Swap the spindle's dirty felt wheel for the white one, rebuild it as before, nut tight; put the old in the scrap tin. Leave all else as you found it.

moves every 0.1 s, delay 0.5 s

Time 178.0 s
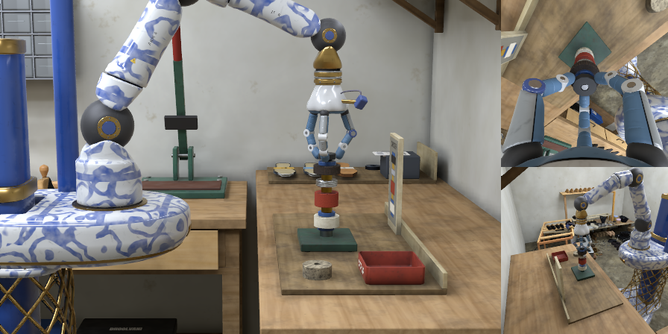C509 R541558660501600499405500468036t500475646i522514646m477513647e465468662

R500500500500440501500e501500488
R500500500500440501500
R500500499500440501500
R500500499500440500500
R500499500500440500500
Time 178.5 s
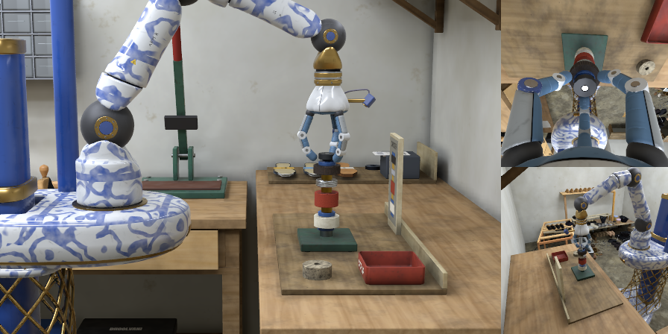C509 R541558661501600499473499404046t500469647i527516647m473515647e465468659

R500499500500440501500
R500500500500440501500
R500500500500439500500
R500500499500439500500
R500499499499440501500
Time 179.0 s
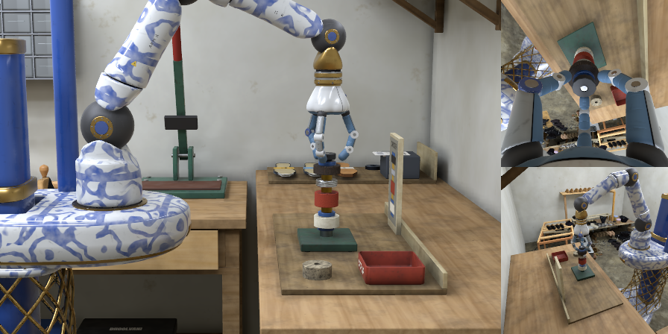C509 R541558660501600499574499433046t500469647i527516647m473516647e465468653

R500500500499441501500
R500500500500440500500
R499500500500440501500
R500500500500440501500e502504486
R500500500500440501500
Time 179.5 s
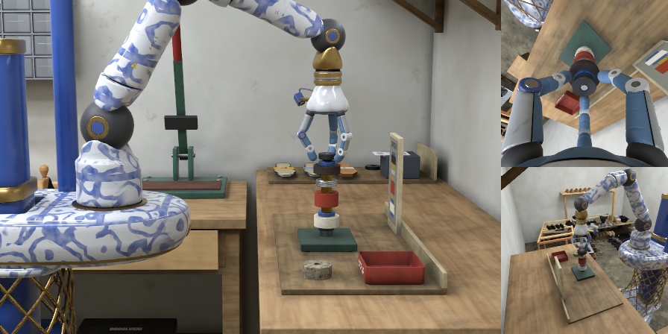C509 R541558660500600499593500536046t500469647i527516647m473516647e466468649

R500499499500440500500
R500499500500440500500
R500500501500441500500
R500500500500448500500
R500500500500459500500
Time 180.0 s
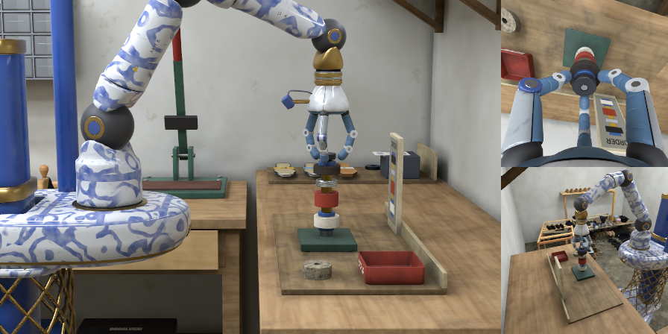C509 R541558660500600499498501600046t500469647i527516647m473516647e467470643

R500500500500476500500
hold
hold
hold
Rt500506500i495497500m505497500
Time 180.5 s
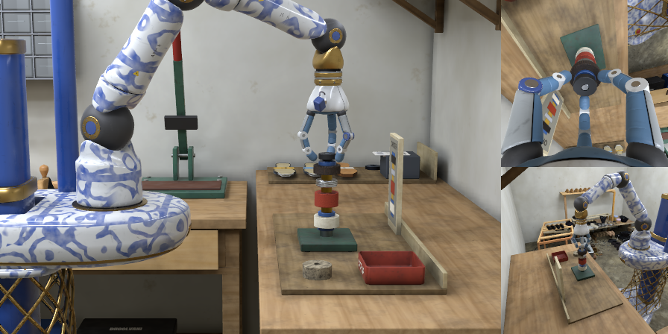C509 R541558660500600499420501560046t500469647i527516647m473516647e467471637

Rt500511500i490494500m509495500
Rt500503499i496498499m504498499
Rt500509497i489494496m511494496
Rt500512494i484491492m516491492
Rt500514495i483490492m517490492
R500499500500508500500t500510496i487492494m513492494
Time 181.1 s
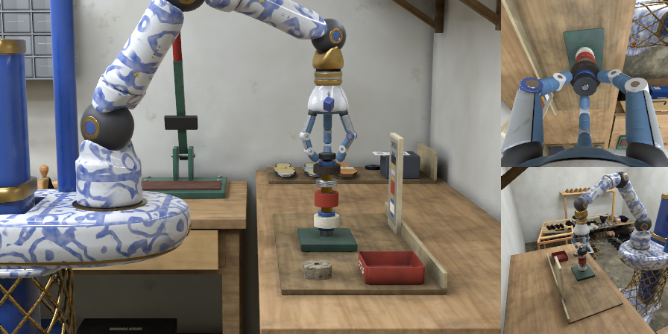C509 R541558660501600499418501558035t500475647i523513647m478513647e468472637

R500499500500524500500m513493494
R500499500500540500500
R499499500500551500500i486493494m512492494
R500499500500558500500t500511496i485493494m513491494
R500499500500559500500t500512495i483492492m515490492
R500499500500560499500t500514494i481490491m517489491
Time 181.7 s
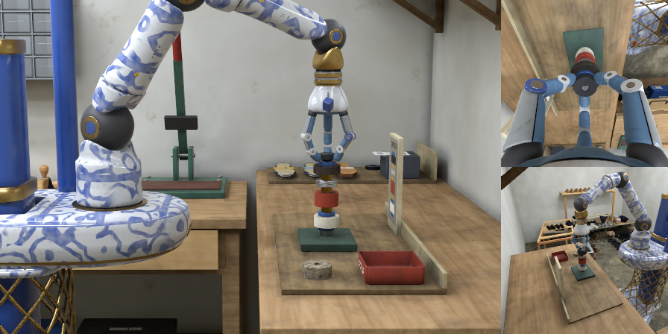C509 R541559660500600499424501565032t500477646i522512646m480512646e467471638

R500500500500560499500t500515494i480490490
R500499500500561500500m517489491
R500499501500561500500m517488491e499499507
R500500501500560499500
R500500500500560499500
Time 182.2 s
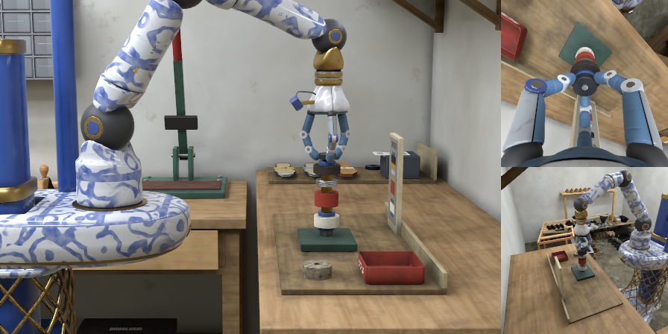C509 R541559660500600499522501597032t500477646i522512646m480512646e466469644

R500500500501560499500
R500500500501560499500
R500499500500560499500
R501500501500560500500
R501500501500561499500
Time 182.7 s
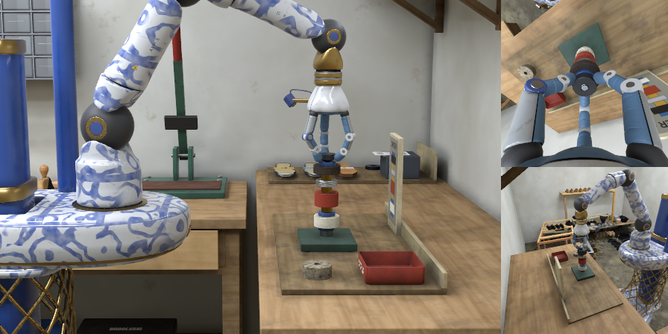C509 R541559660500600498594500534031t500477646i521511646m480512646e466469649

R501500500500560499500
R501500500500560499500
R501500500500560499500
R500500500500561499500
R500500500500560499500
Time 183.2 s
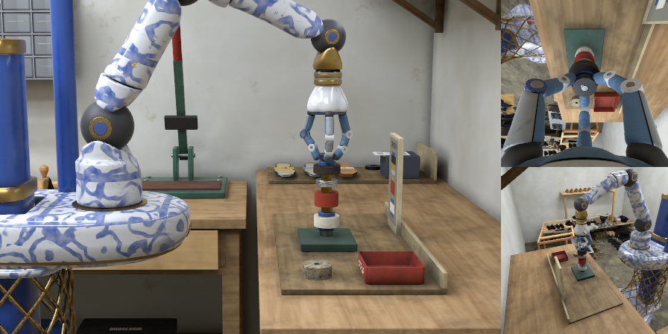C509 R541559660500600499573499431031t500477646i521512646m479511646e465468654

R500500500500561499500
R500500500500560500500
R500500500500555500500e501500505
R500500500500548500500
R500500500499533499500
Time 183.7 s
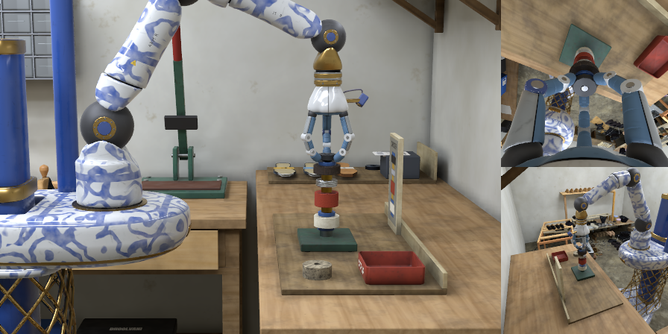C509 R541559660500600499471499404031t500477646i521512646m479511646e465468659

R500500500499515500500
R500500500500504500500t500512494i484491492m515490492
Rt500510496i487493494m512492494
hold
R500499500t500505498i493496497m506496497
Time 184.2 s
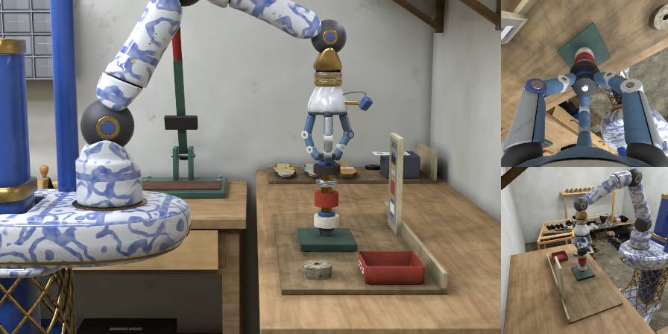C509 R541559660500600499404500471031t500477646i521512646m479512646e465468662

Rt500501500i499500500m500500501
R500498500t500499500i500501500m499500500
Rt500499500i501501500m499501500
R500499500500492500500t500498499i501501499m498501499
R500500500500478500500t500498500i502501500
R500501500500464500500t500495500i505502500m496502500
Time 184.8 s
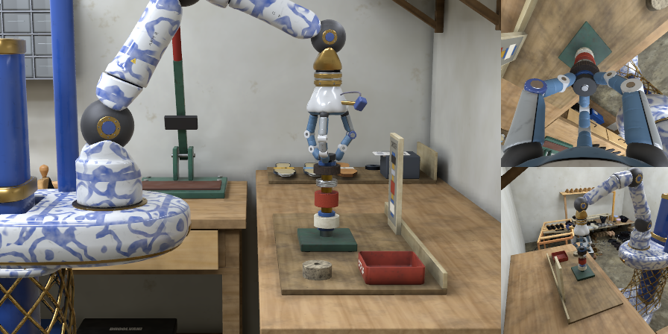C509 R541559660500600499402500478033t500476646i522512646m479512646e465468662

R500501499499453501500i505502500
R500501500499446501500t500496500i503502500
R500500500500444501500m498501500
R500500500501445501500
R500499499500445500500
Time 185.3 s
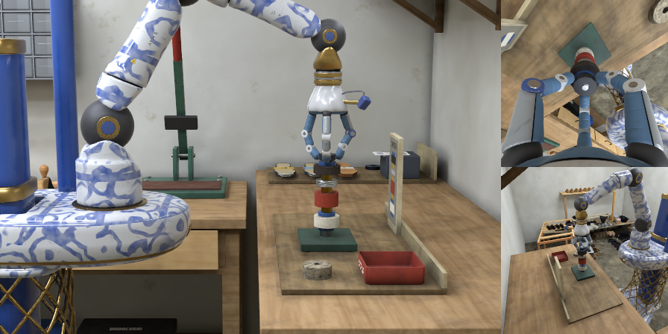C509 R541559660501600499413500451040t500473646i525514646m476514646e465468661

R500500500500445500500
R499500500500445501500
R500500500500445501500
R500499500500445500500
R500499500500445500500
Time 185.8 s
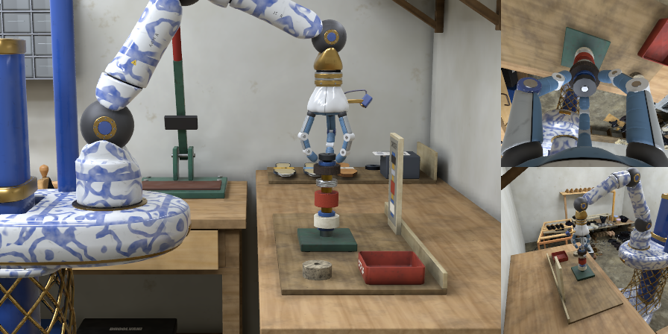C509 R541559660500600499495499400047t500469646i528516646m473515646e465468657

R500500499500444501500
R500500499500444501500
R500500500500445501500e501502488
R500500500500445500500
R500500500500444500500
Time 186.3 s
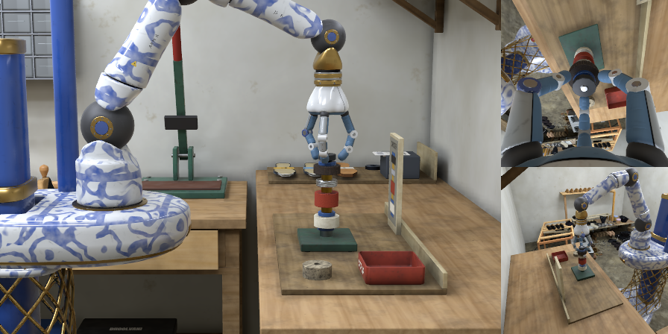C509 R541559660501600499588499452047t500469646i528516646m473515646e465468654

R500500500500444500500
R500500500499445501500
R500500500499445501500
R500499500500445501500
R500499499500444500500
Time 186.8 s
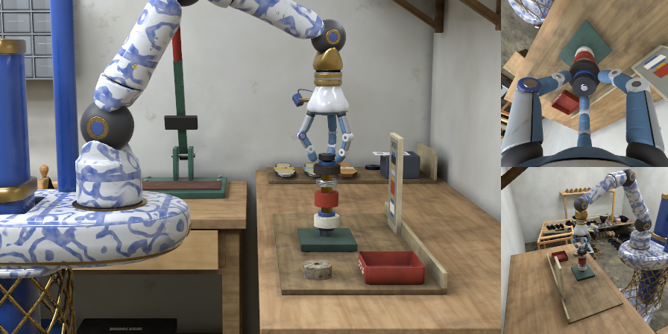C509 R541559660501600499591500541047t500469646i528516646m473515646e466469648

R500500500500445500500
R500500500500449500500
R500500500500456500500
R499500500500470500500
R500500500500486500500
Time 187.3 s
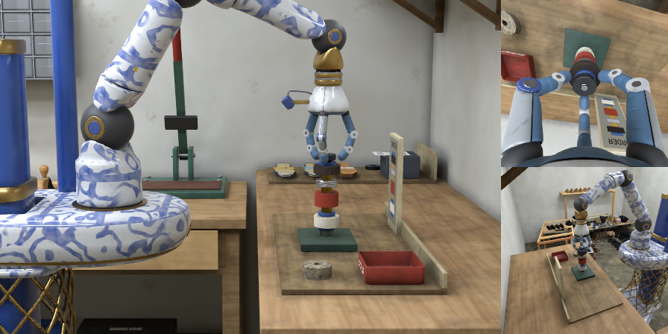C509 R541559660500600499513501599047t500469646i528516646m473515646e467470643

hold
hold
hold
Rt500505500i496497500m504498500
Rt500510500i491495500m509495500
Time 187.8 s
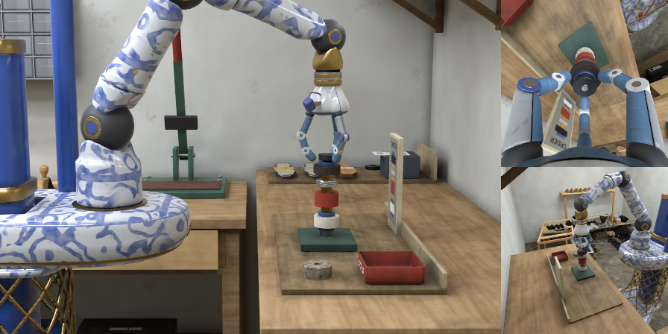C509 R541559660501600499449501586047t500469646i528516646m473515646e467471640

Rt500510500i490494500m509495500
Rt500502499i496498499m504498499
Rt500504498i492496497m507496497
Rt500507497i489494495m510494495
R500499500500508500500i490494495
R500499500500522500500m509495496
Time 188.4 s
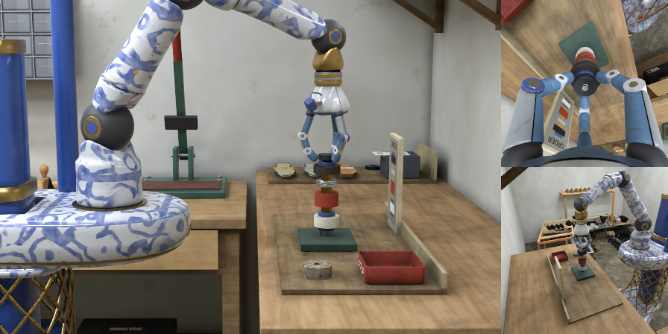C509 R541559660501600499449501586034t500476647i522513647m478512647e467471640

R500499500500536500500
R500499500500548500500
R499500500500554500500
R499500500500555500500e499498507
R500499500500556500500
R500499500500555500500
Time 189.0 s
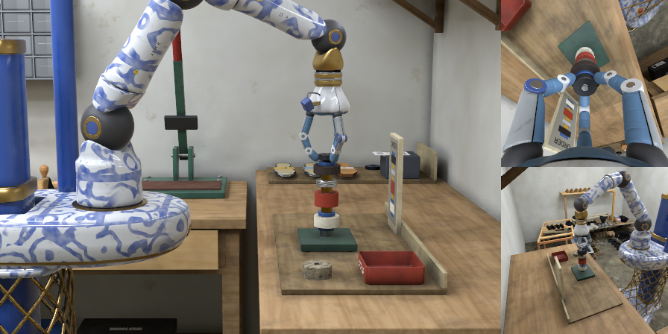C509 R541559660500600499477501597032t500476646i522512646m479512646e467470642

R500500501500556499500
R500500501500556499500t500507497i489496496m508494496
R500499501500555499500
R500500501501555499500
R500500500501556499500
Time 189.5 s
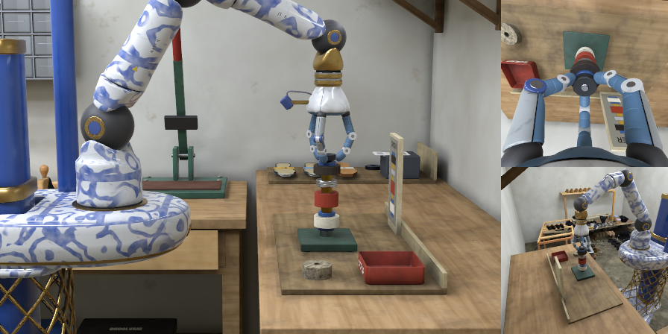C509 R541559660500600499569501572032t500476646i522511646m480512646e466469646

R500499500500556500500
R501500501500556500500t500505498i492498497m507495497
R501500501500555499500t500506498i491497497
R500499500500556499500t500507497i490497496m508494496
R500500500500556499500m509494496
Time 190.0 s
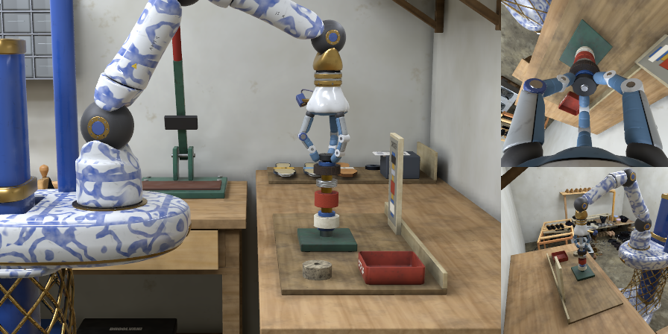C509 R541559660500600499599499489032t500476646i522512646m479512646e466468652

R501500500500556499500
R501499500500556499500t500506498i492497497m508494497
R501500500500556499500t500505498i493497497m506495497
R500500500500556499500t500506498i492497497m508494497e500500505
R500500500500555500500i490496497m509493496
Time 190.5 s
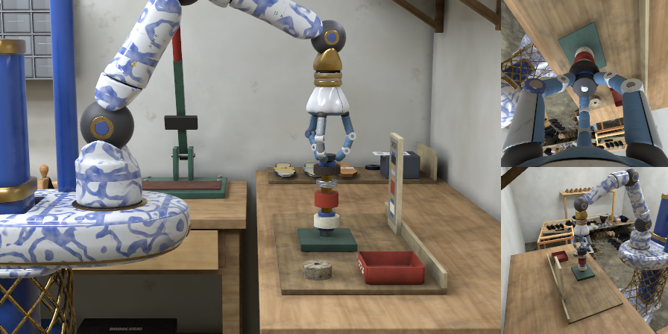C509 R541559660500600499533499406032t500476646i521512646m479512646e465468656

R501500500500555500500i490496496
R500500500500552499500i491497497m507493497
R500500500500544499500t500505498i491499497m505493497
R500500500500531500500i488502497m505489496
R500500500500515500500t500506498i488501496m506490496
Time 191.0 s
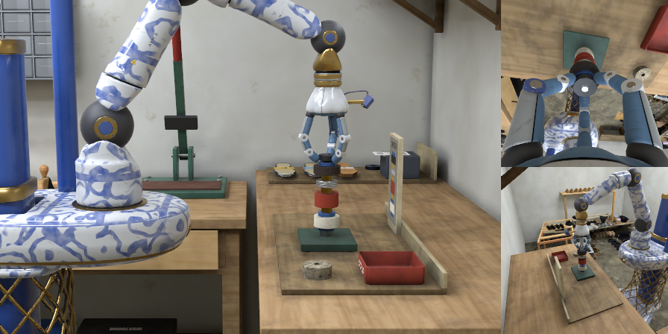C509 R541559661500600499445499417033t500476646i522512646m479512646e465468660

Ri488500496
Rm506489496
Ri488501496
R500499500t500503499i494500498m503495498
Rt500500499i500499500m501500500
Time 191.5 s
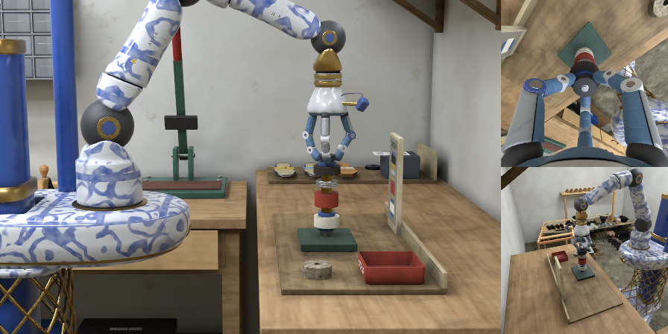C509 R541559660500600499403500477032t500476646i522510646m480514646e465468663

R500498500t500499500i501500500m499500500
Rt500498500i501501500m498500500
R500496500t500498500i501502500m498500500
R500494500t500497500i502502500m497501500
R500490499t500491500i507505500m492504500
R499486496t500486500i511508500m487506500
R498484489t500487500i511509500m487506500
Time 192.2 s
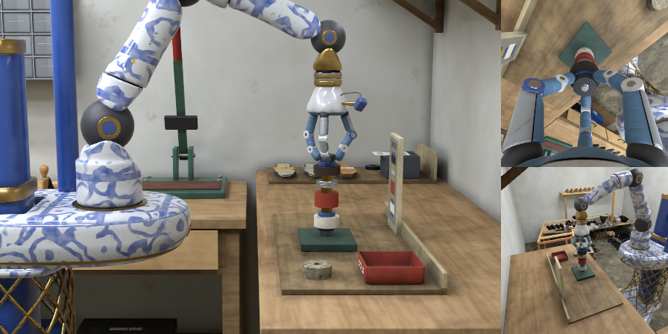C509 R541559660500600499403500478036t500474646i524510646m479515646e465468663

R497486480
R495490472t500496500
R494494467
R493498464500495500500t500499501
R493501463500485501500
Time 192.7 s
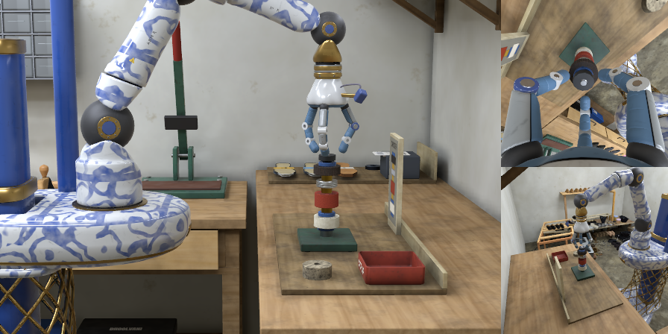C509 R541553658501600499403500478060t500461646i533518646m468519646e463467662

R493503463500472501500
R494505464500460500500
R493507464500452500500
R493509464499450500500
R494513465499449500500
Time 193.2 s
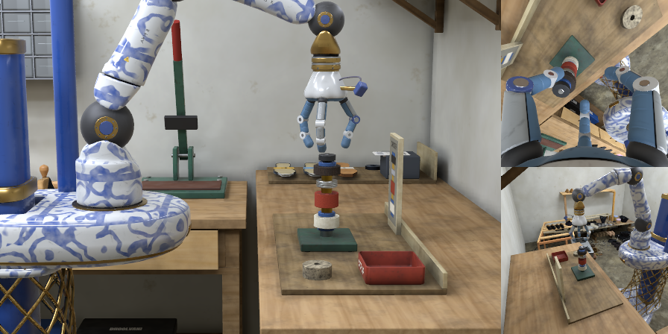C509 R537551639500600500407500463069t500457647i537521646m463522646e461466656

R494516468500450500500
R494519469500449500500
R495522471500449500500
R495526475500450500500
R496530478500449500500
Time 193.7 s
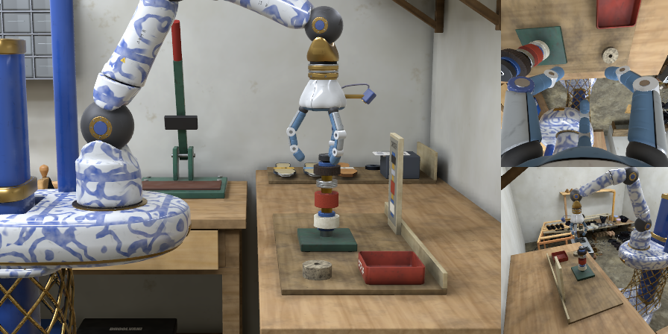C509 R534555622500600499460500408069t500457647i537521646m463522646e462466648

R496532482500449500500e506509477
R498533486500449499500
R498534489500450499500
R498535493499450500500
R499531496499455500500
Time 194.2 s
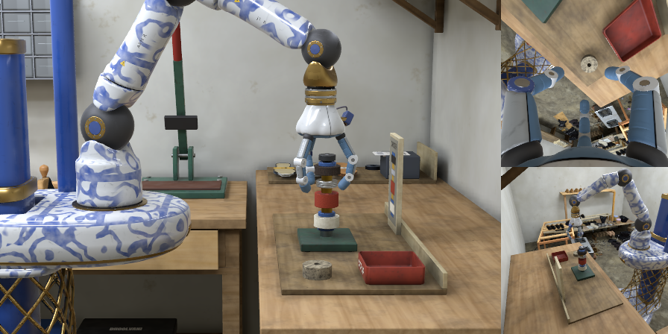C509 R532568608500600500549500413069t500457647i537521646m463522646e466470638

R500525498500465499500
R500518499500478499500
R500511500500491500500
R500505501500498500500
R500503500
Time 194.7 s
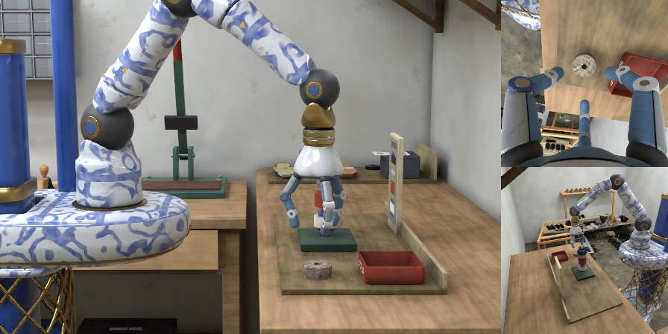C509 R531586603500600500599500485069t500457647i537521646m463521646e470476628

hold
hold
hold
hold
R500505500
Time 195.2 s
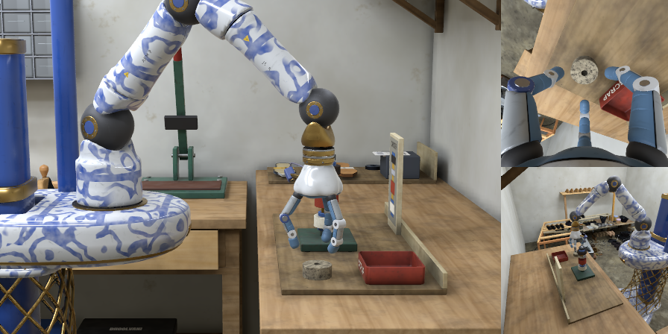C509 R531592603500600500600500505069t500457647i537521646m463521646e471478625

R499511500
R499519500
R500524500
R500522500
R499515500
R499507500
hold
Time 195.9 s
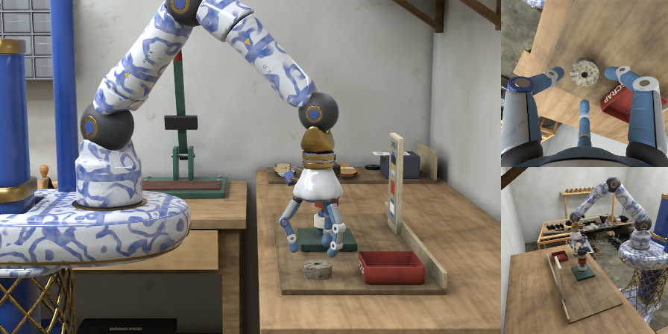C509 R531595602500600500600500505069t500457647i537521646m463521646e473480624

hold
hold
Rt500506500i495498501m504497501
Rt500511500i491495501m509494501
Rt500512500i490494500m510494500
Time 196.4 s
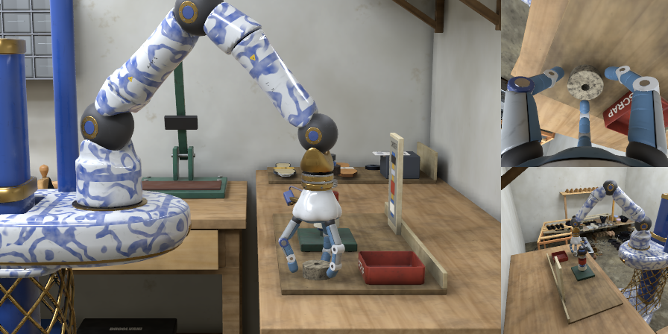C509 R531603602500600500600500505069t500457647i537521646m463521646e476484622

Rt500503499i497498499m503498499
Rt500507498i491495497m508495497
Rt500512496i485491495m514492495
Rt500514496i482490494m517490494
Rm517491494
R500497500i484490494
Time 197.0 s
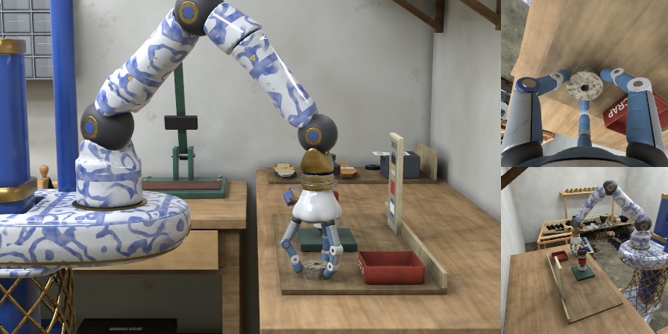C509 R531603602500600500600500505053t500466647i530518647m470517647e476484622

R500492500
R501482500500499500500
R502470500500498500500
R508465499500496500500
R519468499500494500500
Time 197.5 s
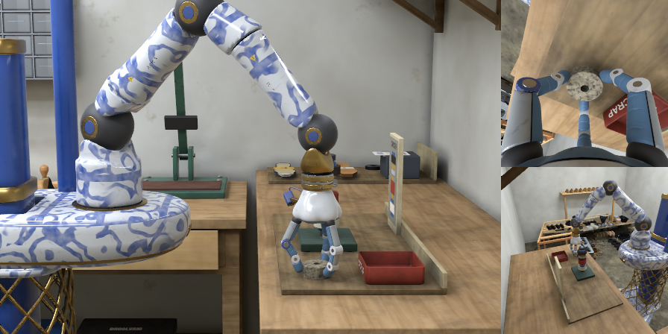C509 R531602602500600500600500505050t500467646i529517646m471516646e476483622

R532479498500493500500
R543490497500493500500
R548497496500493500500
R550500496500493500500
R546502497500494500500
